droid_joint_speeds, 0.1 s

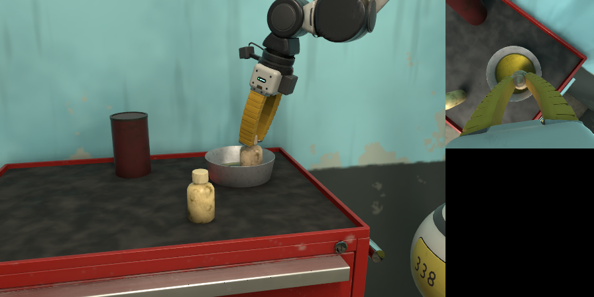R joints 42 9 137 0 72 0, 384 -320 82, 23 -21 -95, -67 -74 0, 22. Torso joints 176. Camera 583 487 313, -16 -94 -29, -99 17 -1

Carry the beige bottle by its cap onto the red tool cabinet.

[0.00, -0.09, -0.14, 0.00, 0.00, 0.00, 0.99, 0.000]
